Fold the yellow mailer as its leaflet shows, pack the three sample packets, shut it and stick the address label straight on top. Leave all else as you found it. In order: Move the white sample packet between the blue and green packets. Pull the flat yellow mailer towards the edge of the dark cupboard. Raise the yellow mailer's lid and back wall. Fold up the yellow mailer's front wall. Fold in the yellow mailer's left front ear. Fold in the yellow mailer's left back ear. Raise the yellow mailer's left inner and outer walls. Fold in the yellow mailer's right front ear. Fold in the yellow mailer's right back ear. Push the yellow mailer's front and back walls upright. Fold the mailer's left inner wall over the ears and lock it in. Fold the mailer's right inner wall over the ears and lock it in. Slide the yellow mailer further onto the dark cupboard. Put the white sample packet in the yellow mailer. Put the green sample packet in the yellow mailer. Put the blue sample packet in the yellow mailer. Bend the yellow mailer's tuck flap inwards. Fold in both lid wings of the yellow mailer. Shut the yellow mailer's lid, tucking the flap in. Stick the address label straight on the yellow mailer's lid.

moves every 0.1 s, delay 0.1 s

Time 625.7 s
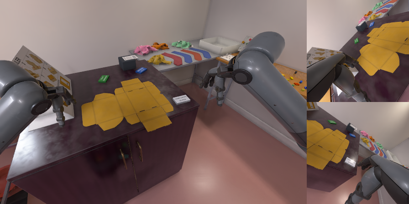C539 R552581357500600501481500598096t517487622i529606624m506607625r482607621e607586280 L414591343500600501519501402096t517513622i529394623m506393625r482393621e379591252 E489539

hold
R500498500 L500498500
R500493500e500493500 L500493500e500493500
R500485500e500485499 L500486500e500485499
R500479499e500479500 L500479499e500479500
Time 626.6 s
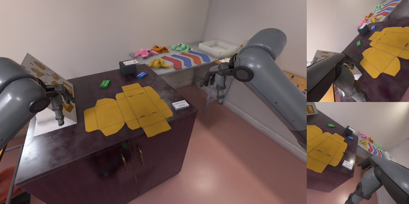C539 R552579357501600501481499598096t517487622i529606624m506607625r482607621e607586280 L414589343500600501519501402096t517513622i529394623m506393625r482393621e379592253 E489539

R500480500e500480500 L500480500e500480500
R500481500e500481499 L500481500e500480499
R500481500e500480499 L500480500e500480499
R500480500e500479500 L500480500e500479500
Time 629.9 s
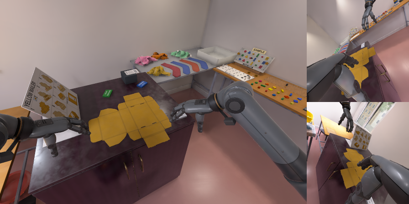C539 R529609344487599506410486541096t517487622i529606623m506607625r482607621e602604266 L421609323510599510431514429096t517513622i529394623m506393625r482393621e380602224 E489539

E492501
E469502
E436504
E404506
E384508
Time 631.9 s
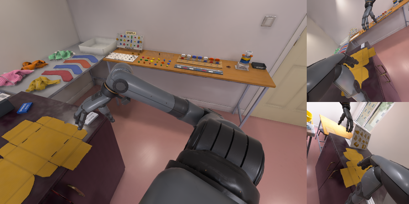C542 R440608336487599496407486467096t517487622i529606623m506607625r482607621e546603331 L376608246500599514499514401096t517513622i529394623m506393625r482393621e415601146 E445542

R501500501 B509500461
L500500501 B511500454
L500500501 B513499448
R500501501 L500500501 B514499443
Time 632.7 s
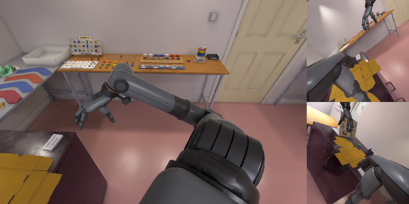C542 R440608336487599496407486467096t517487622i529606623m506607625r482607621e546603330 L376608246500599514499514401096t517513622i529394623m506393625r482393621e415601146 E445542

R500500501 B519499422
B520498419
B520498418
B520498418
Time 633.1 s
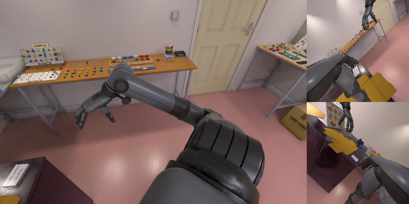C542 R440608336487599496407486467096t517487622i529606623m506607625r482607621e546603330 L376608246500599514499514401096t517513622i529394623m506393625r482393621e415601146 E445542

B520498420
B520498420
B519498422
B518498425
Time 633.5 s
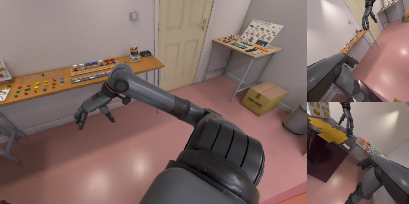C542 R440608336487599495407486467096t517487622i529606623m506607625r482607621e546603330 L376608246500599514499514401096t517513622i529394623m506393625r482393621e415601146 E445542

B518498429
B517498434
B515499439
B514499444
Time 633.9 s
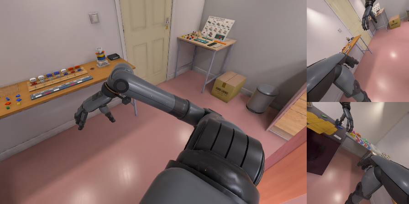C542 R440608336487599495407486467096t517487622i529606623m506607625r482607621e546603330 L376608246500599514499514401096t517513622i529394623m506393625r482393621e414601146 E445542

B513499449
R500500499 B511499454
B509499461
B507499469
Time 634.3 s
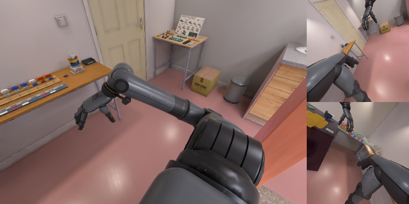C542 R440608336487599495407486467096t517487622i529606623m506607625r482607621e546603330 L376608246500599514499514401096t517513622i529394623m506393625r482393621e415601146 E445542

R500499499 L501499498 B506499477
B504499484
R499499499 L500500498 B502499492
B502499498
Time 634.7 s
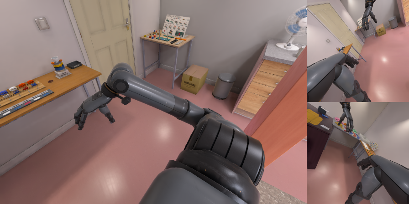C542 R440608335486599495407486467096t517487622i529606623m506607625r482607621e546603330 L376608246500599514499514401096t517513622i529394623m506393625r482393621e415601145 E445542

L500500499 B506499502
B511499505
B518499509
B524500513
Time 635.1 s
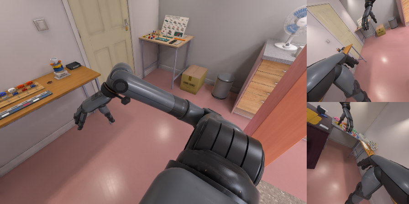C542 R439608336486599496407486467096t517487622i529606623m506607625r482607621e545603331 L376608246500599514499514401096t517513622i529394623m506393625r482393621e414601146 E445542

B530500518
B535500521
B541501523
R499501500 L499500500 B545501525
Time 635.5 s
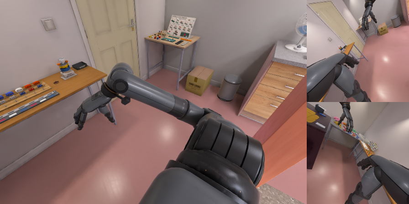C542 R439608335486599496407486467096t517487622i529606623m506607625r482607621e546603330 L376608245500599514499514401096t517513622i529394623m506393625r482393621e414601146 E445542

B550502526
B554502526
B558502527
B561502527
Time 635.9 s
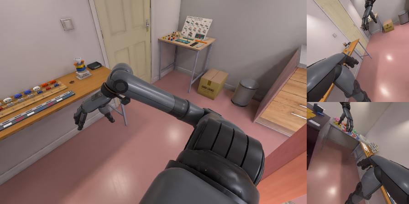C542 R439608335486599496407486467096t517487622i529606623m506607625r482607621e546603330 L376608245500599514499514401096t517513622i529394623m506393625r482393621e414601145 E445542

R499500500 B564503528
B567503529
B570503528
B571503527
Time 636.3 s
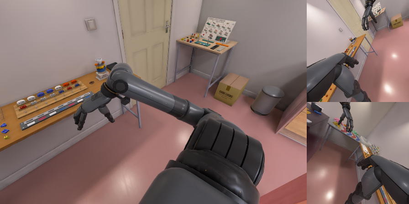C542 R439608335486599496407486467096t517487622i529606623m506607625r482607621e545603330 L376608245500599514499514401096t517513622i529394623m506393625r482393621e414601145 E445542

B571503527
B572503526
B572503526
B572503525
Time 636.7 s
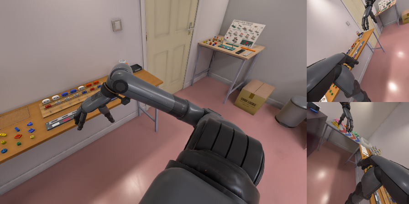C542 R439608335487599495407486467096t517487622i529606623m506607625r482607621e546603330 L376608245500599514499514401096t517513622i529394623m506393625r482393621e415601145 E445542

B571503524
B569502524
B567502524
B564502523
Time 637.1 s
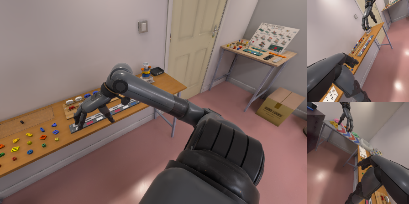C542 R440608335487599495407486467096t517487622i529606623m506607625r482607621e546603330 L376608245500599514499514401096t517513622i529394623m506393625r482393621e415601145 E445542

B561502523
B558502521
B555502519
B551502517
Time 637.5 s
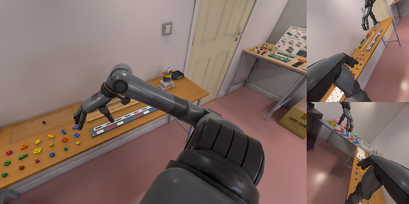C542 R440608335487599495407486467096t517487622i529606623m506607625r482607621e546603330 L376608245500599514499514401096t517513622i529394623m506393625r482393621e415601145 E445542

L501500500 B546501516
B541501514
R502499499 B535501512
B530501510
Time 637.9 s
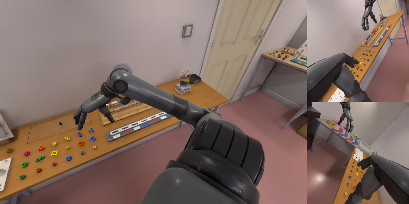C542 R440608335487599495407486467096t517487622i529606623m506607625r482607621e546603330 L376608245500599514499514401096t517513622i529394623m506393625r482393621e415601145 E445542

B525501507
B519501504
B513501502
B507501501
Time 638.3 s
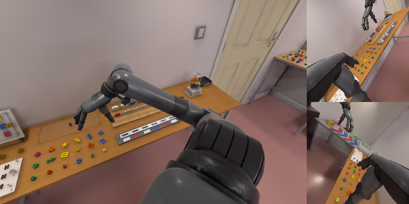C542 R440608335487599495407486467096t517487622i529606623m506607625r482607621e547603330 L376608245500599514499514401096t517513622i529394623m506393625r482393621e415601145 E445542

B503501502
B502501506
B505501514
B509501522
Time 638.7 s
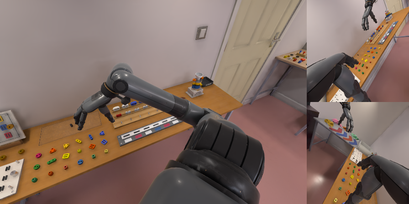C542 R439608335487599496407486467096t517487622i529606623m506607625r482607621e546603330 L376608246500599514499514401096t517513622i529394623m506393625r482393621e414601146 E445542

L497501500 B513501528
R497501500 B517501531
B520501535
B522501539
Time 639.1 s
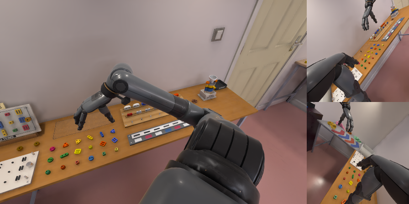C542 R439608335486599496407486467096t517487622i529606623m506607625r482607621e546603330 L376608245500599514499514401096t517513622i529394623m506393625r482393621e415601145 E445542

L500500499 B524501545
B527502551
B529502557
R498500499 B532502560
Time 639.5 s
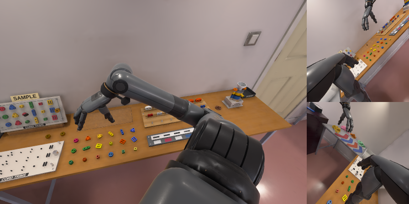C542 R439608335486599495407486467096t517487622i529606623m506607625r482607621e545603330 L376608245500599514499514401096t517513622i529394623m506393625r482393621e414601145 E445542

B534502564
R499500500500499500500 B535502568
B536503572
R500499499500500500500 B538503575
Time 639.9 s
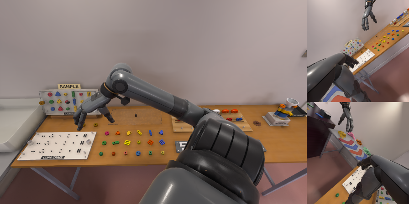C542 R439608335487599495407486467096t517487622i529606623m506607625r482607621e546603330 L376608245500599514499514401096t517513622i529394623m506393625r482393621e415601145 E445542

R499499499 B539503576
B540503577
L500500499 B540503579
B540503580
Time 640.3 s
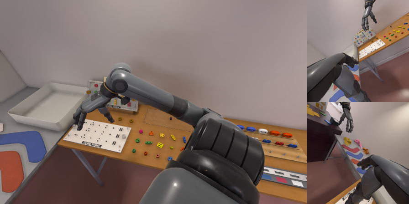C542 R439608335487599495407486467096t517487622i529606623m506607625r482607621e545603330 L376608245500599514499514401096t517513622i529394623m506393625r482393621e415601145 E445542

B540503579
B540503578
B539503577
B538503576
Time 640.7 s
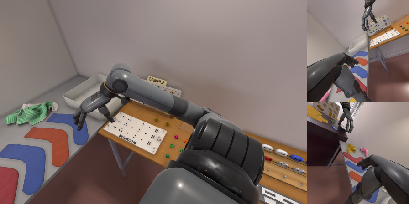C542 R439608335487599495407486467096t517487622i529606623m506607625r482607621e545603330 L376608245500599514499514401096t517513622i529394623m506393625r482393621e415601145 E445542

B537503574
B536503570
B534503566
B532502561
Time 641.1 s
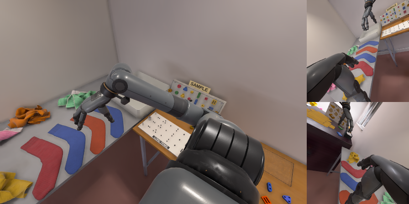C542 R439608335487599495407486467096t517487622i529606623m506607625r482607621e546603330 L376608245500599514499514401096t517513622i529394623m506393625r482393621e415601145 E445542

B529502556
B527502552
L501499500 B525502548
B522501541
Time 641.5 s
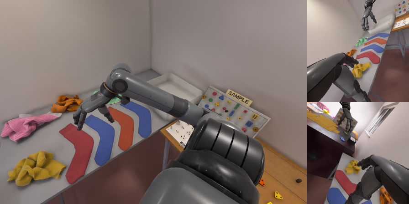C542 R439608335487599495407486467096t517487622i529606623m506607625r482607621e546603330 L376608245500599514499514401096t517513622i529394623m506393625r482393621e415601145 E445542

R501500500 B519501534
B516501530
B513501525
L501500500 B510501519
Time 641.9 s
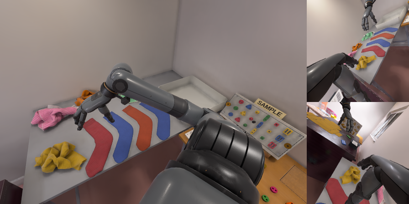C542 R439608335487599495407486467096t517487622i529606623m506607625r482607621e546603330 L376608245500599514499514401096t517513622i529394623m506393625r482393621e415601145 E445542

L501500500 B507501513
R502500500 L501499501 B503501508
B501501505
R502499500 B500501510
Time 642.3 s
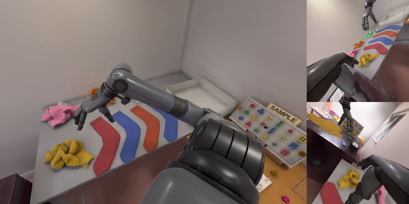C542 R440608335487599495407486467096t517487622i529606623m506607625r482607621e546603330 L376608245500599514499514401096t517513622i529394623m506393625r482393621e415601145 E445542

B500501520
L499501499 B499501531
R498500499 B500501539
L499500498 B500501546
